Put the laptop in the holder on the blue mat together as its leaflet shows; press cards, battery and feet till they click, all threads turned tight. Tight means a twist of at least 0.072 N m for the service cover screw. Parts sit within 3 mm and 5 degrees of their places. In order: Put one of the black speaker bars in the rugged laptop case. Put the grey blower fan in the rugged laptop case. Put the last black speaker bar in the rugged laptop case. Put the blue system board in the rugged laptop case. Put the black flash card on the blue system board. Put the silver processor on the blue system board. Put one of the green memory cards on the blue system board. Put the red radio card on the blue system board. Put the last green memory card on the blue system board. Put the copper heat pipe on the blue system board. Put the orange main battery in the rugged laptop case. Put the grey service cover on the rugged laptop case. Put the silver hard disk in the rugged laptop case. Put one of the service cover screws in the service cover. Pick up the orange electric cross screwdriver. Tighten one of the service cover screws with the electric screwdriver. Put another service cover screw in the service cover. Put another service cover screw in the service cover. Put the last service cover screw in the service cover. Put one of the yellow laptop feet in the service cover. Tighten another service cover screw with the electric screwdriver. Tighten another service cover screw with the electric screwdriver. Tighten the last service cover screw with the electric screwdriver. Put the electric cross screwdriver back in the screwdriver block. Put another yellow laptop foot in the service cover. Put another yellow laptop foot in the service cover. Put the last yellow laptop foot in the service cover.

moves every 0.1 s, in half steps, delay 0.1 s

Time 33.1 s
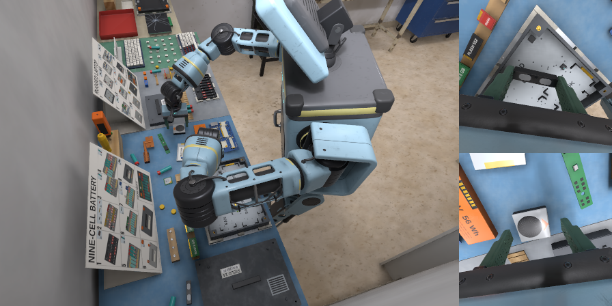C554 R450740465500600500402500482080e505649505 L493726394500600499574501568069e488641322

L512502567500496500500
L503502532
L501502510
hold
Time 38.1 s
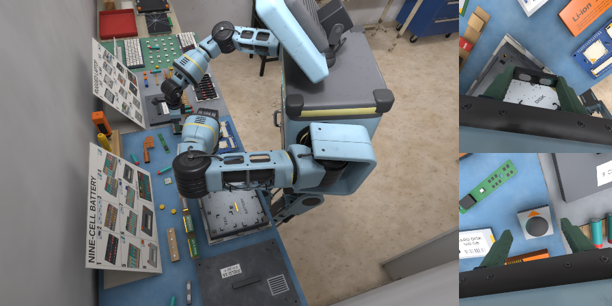C554 R451737465500600500484500599080e506648506 L492724411500600499572500570069e486643338

hold
R502516502500502498488e495502494
R506532501e497512490
R504540500500502500500
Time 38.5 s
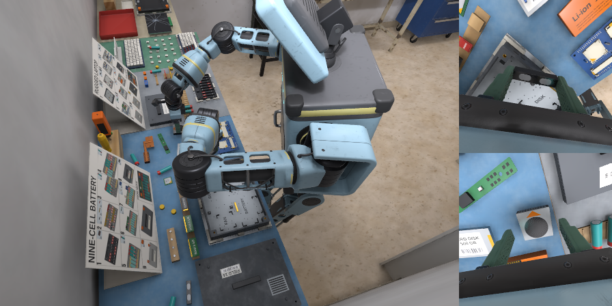C554 R451739465501600500483500599069e506648506 L492724411501600499572500570069e485643338

R500534500
R504526500
R500508500500500500478
hold
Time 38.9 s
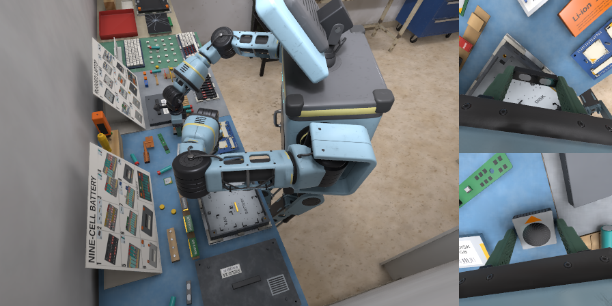C554 R451746465500600500484500599061e505652504 L492724411500600499572500570069e486643338

hold
hold
R500498500
R500484500
R500464498500502500500
